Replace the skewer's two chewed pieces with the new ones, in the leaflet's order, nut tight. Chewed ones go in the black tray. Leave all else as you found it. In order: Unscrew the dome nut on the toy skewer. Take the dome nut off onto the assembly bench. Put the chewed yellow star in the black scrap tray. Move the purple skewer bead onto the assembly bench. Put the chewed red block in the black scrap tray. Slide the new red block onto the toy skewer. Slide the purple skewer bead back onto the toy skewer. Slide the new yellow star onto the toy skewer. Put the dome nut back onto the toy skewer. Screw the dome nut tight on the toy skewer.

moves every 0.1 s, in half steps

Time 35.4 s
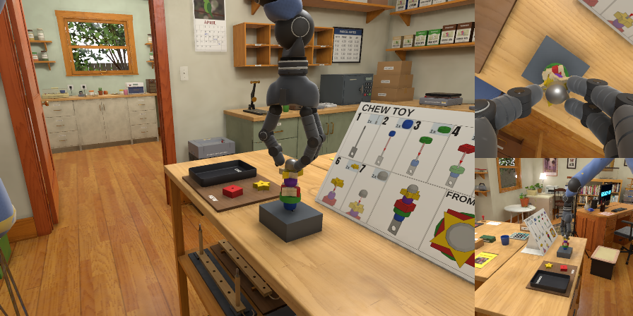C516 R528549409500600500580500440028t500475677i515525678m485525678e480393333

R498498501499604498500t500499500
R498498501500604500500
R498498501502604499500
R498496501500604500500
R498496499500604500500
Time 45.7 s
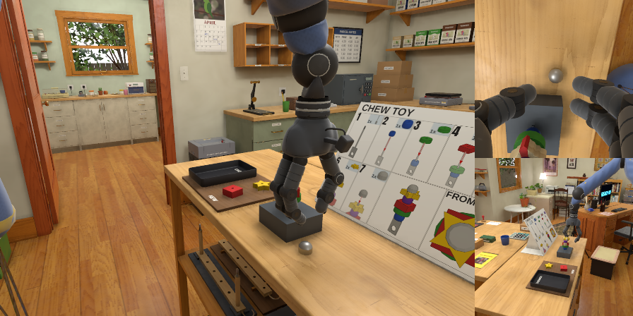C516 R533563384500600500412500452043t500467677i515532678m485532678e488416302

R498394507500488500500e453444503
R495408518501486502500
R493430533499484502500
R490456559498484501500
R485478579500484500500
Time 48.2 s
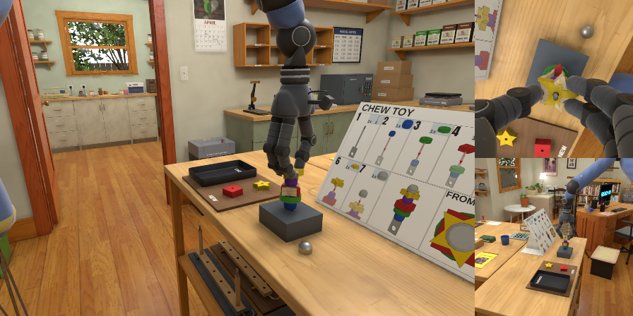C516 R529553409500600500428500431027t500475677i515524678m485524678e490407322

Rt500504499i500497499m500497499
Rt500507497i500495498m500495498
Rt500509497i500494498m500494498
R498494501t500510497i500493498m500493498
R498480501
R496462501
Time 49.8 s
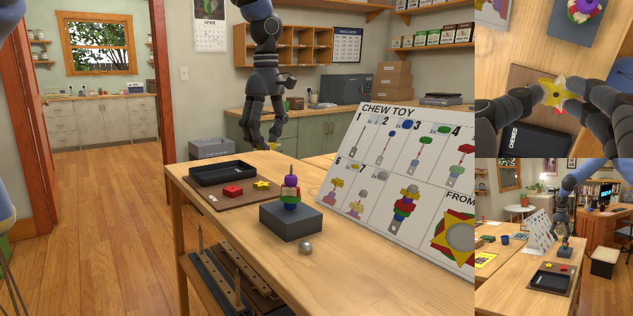C516 R516545440500600499424500435025t500476676i515523678m485524678e495407344

R454532594502510499500e525518593
R454534599502510501500
R454532601502510501500
R456532598502508499500e517530595
R455532596504508499500e527548586
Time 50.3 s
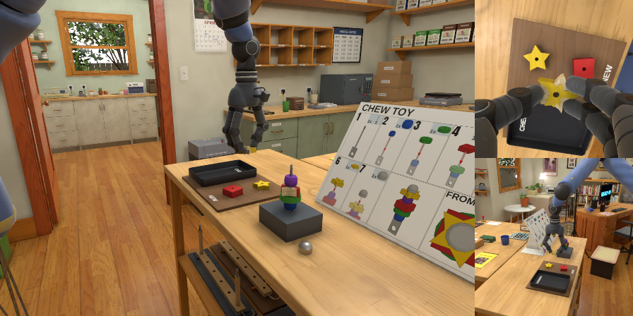C516 R505554465500600499419499442025t500476676i515523678m485524678e499410371

R456534594504508501500e523548585
R456534594502508501500e523556587
R454534599502508499500e518558593
R456534594502508499500e521568586
R459532587502506499500e515562579
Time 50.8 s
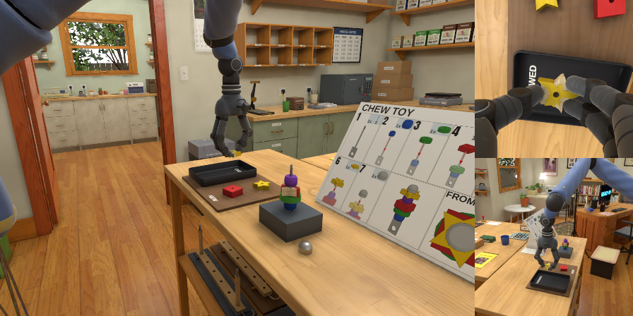C516 R494564491500600499414499448025t500476676i515523678m485524678e503424395

R470532561502504499500e507548560
R480528537502504499500
R490518515
hold
hold
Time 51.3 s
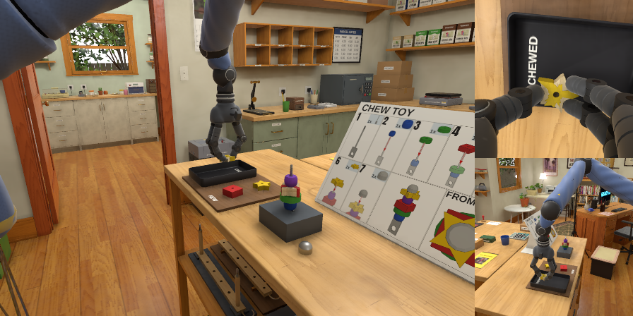C516 R490570500500600499413500451025t500476676i515523678m485524678e504430405

R498498499502500499500
R498498499
hold
R498506499
R498522499
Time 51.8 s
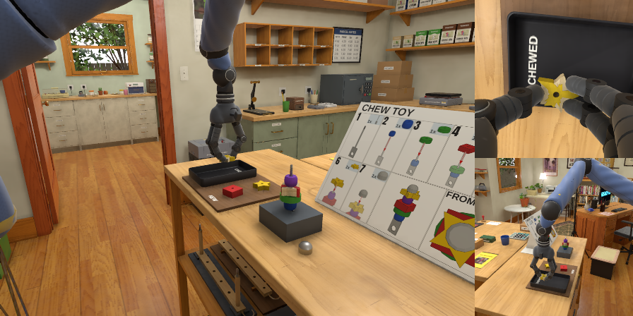C516 R490571500500600500413500451025t500476676i515523678m485524678e504431405

R498536499
R498540501
R496534499
R498524499t500507498
R498510499t500503499i500497499m500497499
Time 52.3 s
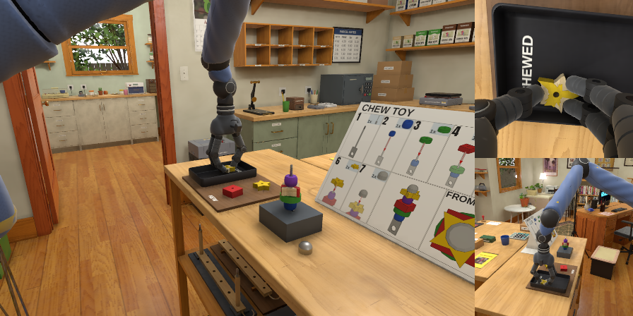C516 R490581500500600500413500451025t500476676i515523678m485524678e505435408

Rt500499500i500501500m500501500
Rt500498500i500502500m500502500
Rt500497500i500503500m500503500
Rt500496500i500504500m500504500
Rt500495500i500505500m500505500
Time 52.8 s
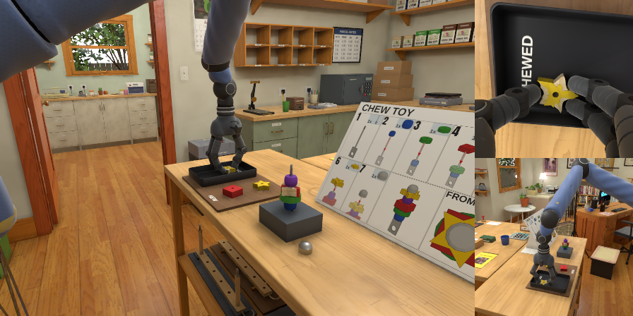C516 R490581500500600500413500451032t500473676i515526678m485526678e505436408

hold
hold
hold
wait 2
R498480499e505502494
R498462499
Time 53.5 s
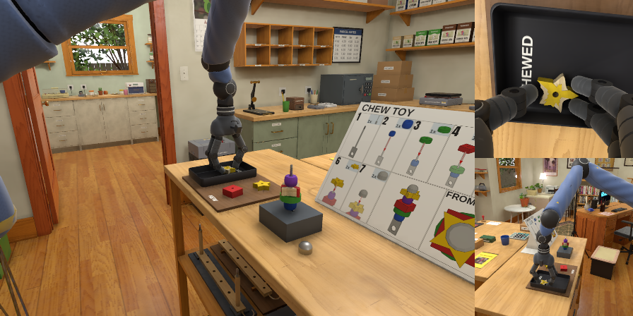C516 R490580500500600500413500451039t500469676i515530678m485530678e506435407

R500442494
R504432484m500499500
R514438461t500503499i500497499m500497499
R525448436t500500501i500499500m500499500
R534458417t500503499i500498499m500498499e519492409
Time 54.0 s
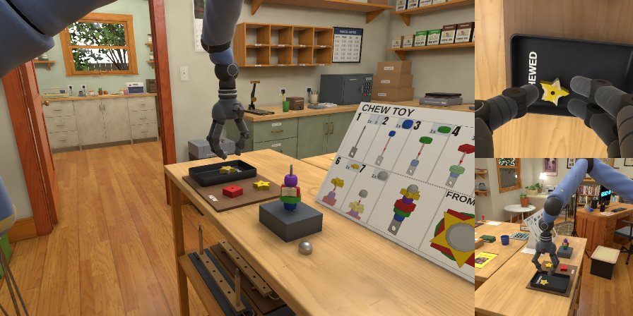C516 R493566492500600501413500451036t500470676i515529678m485529678e505427395

R538460410t500506499i500496499m500496499e521496400
R539460403t500501500i500500501m500500501e518496397
R539458405498502501500t500498501i500501501m500501501e512494399
R539460405e508498400
R537462406e507504400
